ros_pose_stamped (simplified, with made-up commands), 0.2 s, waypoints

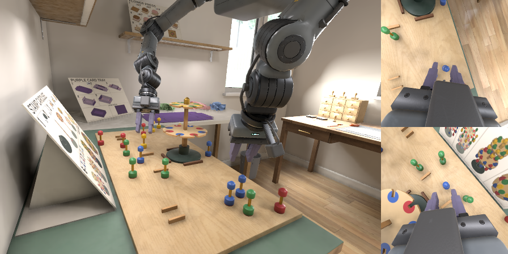R 411 -38 128, 25 46 -85, 88 -48 0, 33. L 259 303 138, -24 -45 -86, -88 47 0, 34. Base. Camera 631 659 335, -50 -83 -25, -87 50 6
right_pose: {position: {x: 0.4113, y: -0.0377, z: 0.1278}, orientation: {x: -0.827, y: -0.492, z: -0.235, w: 0.140}}
right_gripper: {position: 0.0334}
left_pose: {position: {x: 0.2593, y: 0.3030, z: 0.1382}, orientation: {x: 0.498, y: -0.825, z: 0.136, w: 0.228}}
left_gripper: {position: 0.0336}
base: {forward: 0.0000, left: 0.0000, turn_left: 0.000}

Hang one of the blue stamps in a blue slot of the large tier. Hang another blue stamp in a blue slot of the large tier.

right_pose: {position: {x: 0.4191, y: -0.0296, z: 0.1254}, orientation: {x: -0.833, y: -0.482, z: -0.237, w: 0.136}}
left_pose: {position: {x: 0.2594, y: 0.3247, z: 0.1266}, orientation: {x: 0.483, y: -0.832, z: 0.137, w: 0.236}}
base: {forward: 0.0000, left: 0.0001, turn_left: 0.000}
